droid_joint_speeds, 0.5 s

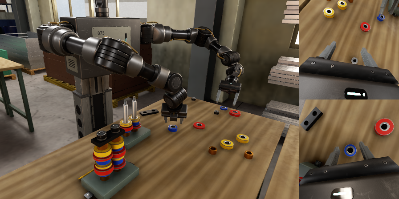R joints 88 -4 -118 77 -36 28 -128, 443 123 52, -36 45 -82, 78 63 0, 61. L joints 89 68 -117 80 -31 44 -136, 533 444 93, 22 -71 -67, -95 -31 1, 78. Torso joints 756. Base. Camera 1010 -574 518, -67 64 -37, 68 73 2

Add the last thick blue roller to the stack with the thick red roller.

[0.00, 0.00, 0.00, 0.01, 0.00, 0.00, 0.00, 0.44, -0.28, -0.19, 0.01, -0.72, 0.18, 0.38, -0.04, 0.29, 0.000, 0.000, 0.000, 0.000]
